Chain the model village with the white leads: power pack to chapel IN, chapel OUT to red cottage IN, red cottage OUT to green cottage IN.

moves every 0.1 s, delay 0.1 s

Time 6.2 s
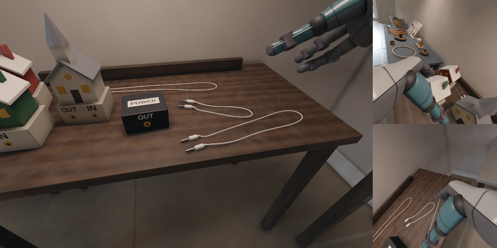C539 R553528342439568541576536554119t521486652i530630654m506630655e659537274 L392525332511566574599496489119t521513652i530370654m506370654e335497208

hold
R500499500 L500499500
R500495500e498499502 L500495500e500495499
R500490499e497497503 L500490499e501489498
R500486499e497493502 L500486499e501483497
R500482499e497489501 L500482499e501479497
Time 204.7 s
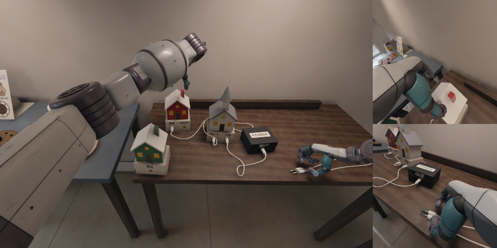C539 R634663373464593491475500597014t524534633i526582635m508554593e660592244 L486601455509598520590501456088t525500654i527377655m506406650e442558337

Lt497506498m500488499
hold
hold
hold
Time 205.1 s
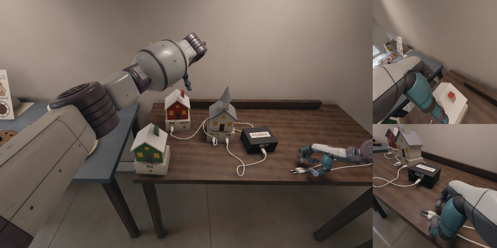C539 R634663373464593491475500597014t524534633i526582635m508554593e660592243 L486601455509598520590501456119t522513652i530372654m506371655e442558337

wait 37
R498502499
R497503498
R496503497
R496502497
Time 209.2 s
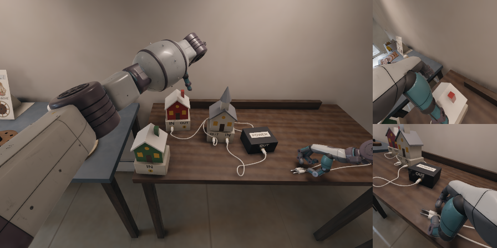C539 R633664373464593491475500597014t524534633i526582635m508554593e660593243 L486601455509598520590501456119t522514652i530372654m506370655e442558337

R496503497
R497504497
R497505498
R497505498
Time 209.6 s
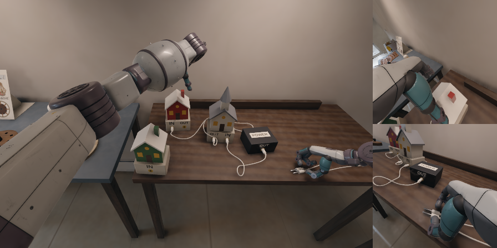C539 R632665372464593491475500597014t524534633i526582635m508554593e660593242 L486601455509598520590501456119t522514652i530372654m506370655e442558337

R497504498
R497504498
R498505499
R500506500
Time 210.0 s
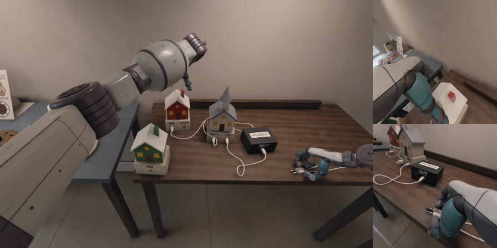C539 R630667371464593491475500597014t524534633i526582635m508554593e660594241 L486601455509598520590501456119t522514652i530372654m506370655e442558337

R500506500
R500506500
R500505500
R500499499i499501501
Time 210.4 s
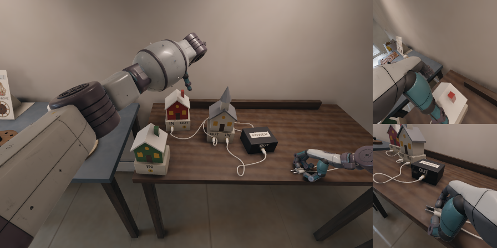C539 R630669371463593491475499597013t524534633i526581634m508554593e659595242 L486601455509598520590501456119t522514652i530372654m506370655e442558337

hold
R501500500i499501501
hold
hold
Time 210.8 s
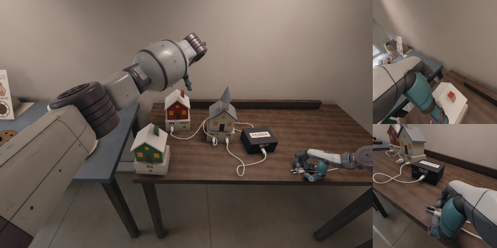C539 R630669371464593491475500597014t524534633i526582635m508554593e659595241 L486601455509598520590501456119t522514652i530372654m506370655e442558337

hold
hold
hold
hold
R499501500
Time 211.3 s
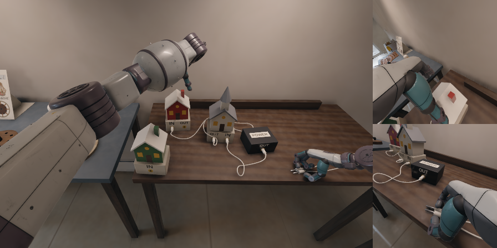C539 R630669371463593491475500597014t524534633i526582635m508554593e659595242 L486601455509598520590501456119t522514652i530372654m506370655e442558337

R497501500
R493501499i500501501
R489500498
R486499497
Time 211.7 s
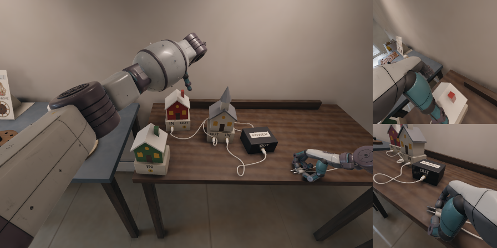C539 R628669370463593491475500597014t524534633i526582635m508554593e659595241 L486601455509598520590501456119t522514652i530372654m506370655e442558337

R483499497
R481497498
R480498497i500500499
R480500497
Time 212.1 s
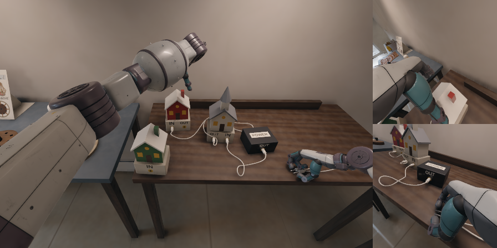C539 R621668369464593491475500597014t524534633i526583636m508554593e660594240 L486601455509598520590501456119t522514652i530372654m506370655e442558337

R481501497
R484501497
R488502498
R492502499
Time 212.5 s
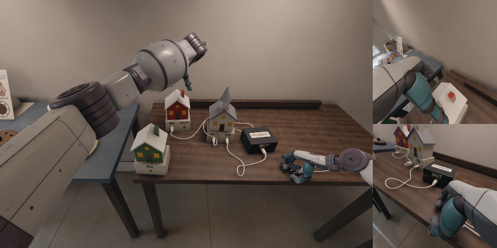C539 R614668368464593491475500597014t524534633i526583635m508554593e660594240 L486601455509598520590501456119t522514652i530372654m506370655e442558337

hold
R499500500
hold
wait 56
R500498500
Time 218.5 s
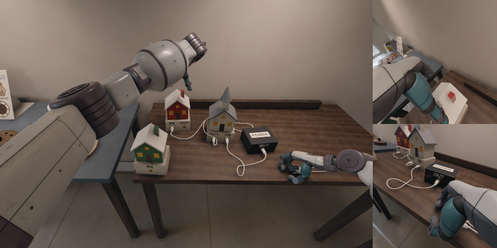C539 R612669368463593491475500597014t524534633i526583635m508554593e660595240 L486601455509598520590501456119t522514652i530372654m506370655e442558337

R503488500
R508479500500500499500
R522480500500501498500
R536488500501501497500
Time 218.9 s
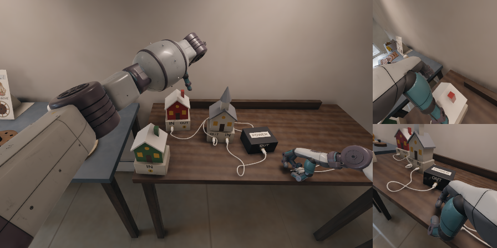C539 R614663368465593491475500597014t524534633i526583635m508554593e661591239 L486601455509598520590501456119t522514652i530372654m506370655e442558337

R546493501501500497500
R550494502501500496500
R551494502500501496500
R550494502500501496500
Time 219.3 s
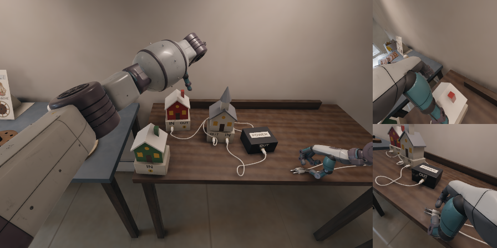C539 R634660368469595493476500597014t524534633i526583635m508554593e664586238 L486601455509598520590501456119t522514652i530372654m506370655e442558337

R550493502501501495500e504490502
R550493501501501495500e504490503
R550493501501500495500e502493505
R548496503500500495500e500496509
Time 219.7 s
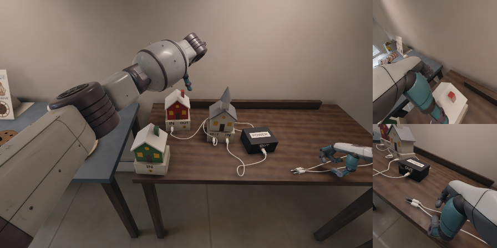C539 R656657369475597494477500597014t524534633i526583635m508554593e665582238 L486601455509598520590501456119t522514652i530372654m506370655e442558337

R539506506500501496500
R528518508500501497500
R514524509
R504522509
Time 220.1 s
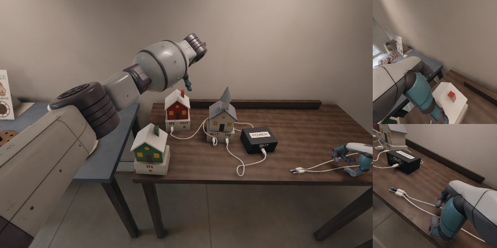C539 R672660372479598495478500597014t524534633i526583635m508554593e663585243 L486602455509598520590501456119t522514652i530372654m506370655e442559337

R499514505
hold
R500499500
hold
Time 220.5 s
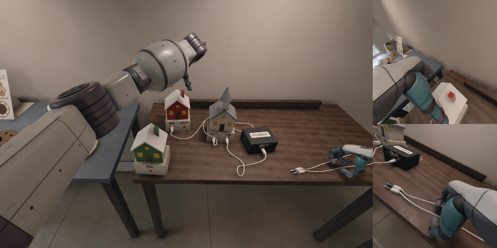C539 R672665374480598495478501597014t524534633i526583635m508554593e661590247 L486601455509598520590501456119t522514652i530372654m506370655e442558337

hold
hold
hold
hold
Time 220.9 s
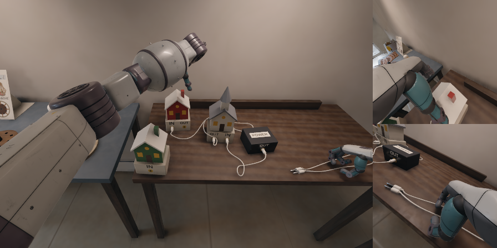C539 R672665374480598495478501597014t524534633i526583635m508554593e661590247 L486601455509598520590501456119t522514652i530372654m506370655e442558337

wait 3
R500501501
R500503502
R500504503
R499504504
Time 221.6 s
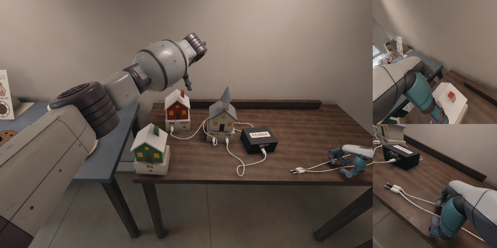C539 R672666374480598495478501597014t524534633i526583635m508554593e660590247 L486601455509598520590501456119t522514652i530372654m506370655e442558337

R499504504
R499505503
R500506502
R500505502
